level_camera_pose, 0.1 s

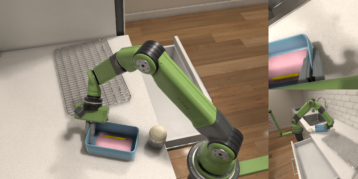R -156 818 427, -13 72 -68, -98 0 18, 2. Camera 1748, 0 77 64, 100 0 0
R461705357487572432402500518002

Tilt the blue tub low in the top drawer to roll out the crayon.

R461704357487572432402500518000
